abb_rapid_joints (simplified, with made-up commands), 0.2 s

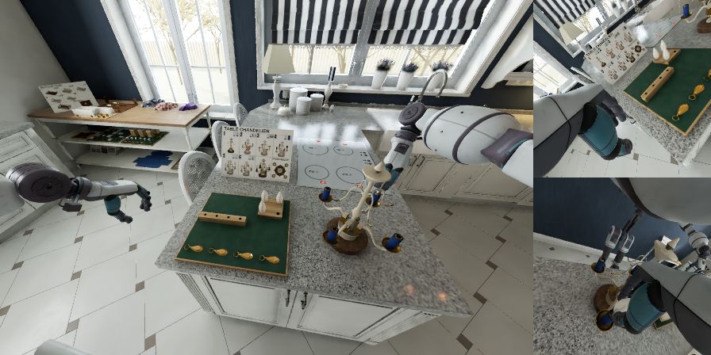R joints 99 36 -97 54 124 -108 -129, 737 -319 238, -2 3 -100, -86 51 3, 23, tips 23 37 153, 29 81 154, 5 81 154. L joints 104 109 -106 122 84 -44 -2, 428 558 199, 0 0 -100, -97 26 0, 40, tips 22 -28 153, 30 -89 155, 6 -88 155. Torso joints 555. Base. Head 13 40. Camera 130 18 696, 75 17 -64, 22 -98 0
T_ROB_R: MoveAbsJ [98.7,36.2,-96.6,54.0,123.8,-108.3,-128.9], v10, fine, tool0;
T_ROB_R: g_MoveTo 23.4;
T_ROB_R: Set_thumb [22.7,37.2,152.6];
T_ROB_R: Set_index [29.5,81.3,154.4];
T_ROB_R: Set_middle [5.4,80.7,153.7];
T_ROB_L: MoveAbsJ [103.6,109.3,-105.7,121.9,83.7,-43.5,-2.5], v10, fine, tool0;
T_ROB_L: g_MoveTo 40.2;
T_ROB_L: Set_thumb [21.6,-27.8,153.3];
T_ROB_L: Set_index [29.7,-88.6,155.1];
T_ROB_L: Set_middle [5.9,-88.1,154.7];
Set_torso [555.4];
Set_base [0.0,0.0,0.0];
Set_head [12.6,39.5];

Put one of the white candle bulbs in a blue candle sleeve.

T_ROB_R: MoveAbsJ [98.2,36.1,-96.6,53.9,123.4,-107.9,-129.1], v40, fine, tool0;
T_ROB_R: g_MoveTo 8.9;
T_ROB_R: Set_thumb [23.7,60.2,145.6];
T_ROB_R: Set_index [29.0,65.8,149.9];
T_ROB_R: Set_middle [5.9,73.1,150.9];
T_ROB_L: g_MoveTo 40.5;
T_ROB_L: Set_thumb [21.8,-28.1,153.3];
T_ROB_L: Set_index [29.7,-88.7,155.1];
T_ROB_L: Set_middle [5.9,-88.1,154.6];
Set_base [-0.1,0.2,0.0];
Set_head [12.4,39.5];
